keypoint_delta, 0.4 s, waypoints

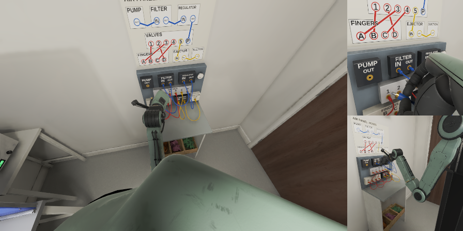R -116 517 524, -39 73 56, 58 -28 77, 0, tips 22 42 127, 25 66 130, 8 54 76, -13 52 68. Base. Head -65 52. Camera 1625, 0 79 62, 100 0 0

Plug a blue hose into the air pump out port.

R449504547533510509551514503t502515492i503486492m500500500r500499500 B500500500 E501500
